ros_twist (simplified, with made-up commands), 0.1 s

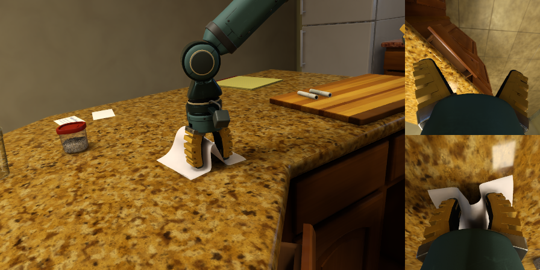R 623 -429 18, 0 0 -100, 100 6 0, 43. L 536 -27 234, 0 0 -100, 0 100 0, 87. Camera 870 108 276, -38 -86 -33, -90 43 -10

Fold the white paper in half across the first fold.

right_twist: {linear: {x: 0.002, y: 0.001, z: 0.045}, angular: {x: 0.00, y: 0.00, z: 0.00}}
right_gripper: {position: 0.033}
left_twist: {linear: {x: 0.000, y: 0.000, z: 0.000}, angular: {x: 0.00, y: 0.00, z: 0.00}}
left_gripper: {position: 0.087}
